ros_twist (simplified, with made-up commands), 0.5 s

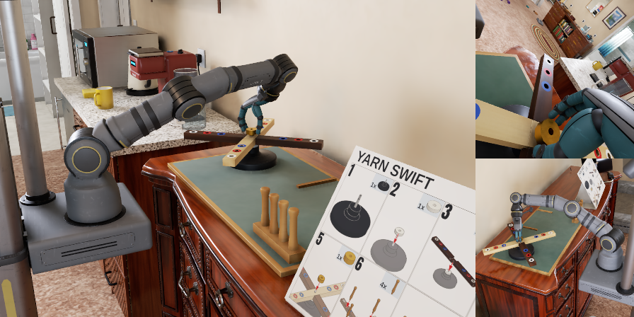R 547 118 115, 0 0 -100, -38 92 1, 40, tips 13 13 104, 18 66 105, 3 66 105. Base. Camera -118 -1275 565, 38 86 -33, 91 -41 -2

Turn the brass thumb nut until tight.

twist: {linear: {x: 0.000, y: 0.002, z: -0.001}, angular: {x: 0.00, y: 0.00, z: 0.00}}
gripper: {position: 0.032}
thumb: {thumb_x: 0.000, thumb_y: 0.012, thumb_z: 0.000}
index: {index_x: -0.002, index_y: -0.011, index_z: 0.000}
middle: {middle_x: 0.000, middle_y: -0.008, middle_z: 0.000}
cmd_vel: {linear: {x: 0.000, y: 0.000}, angular: {z: 0.000}}
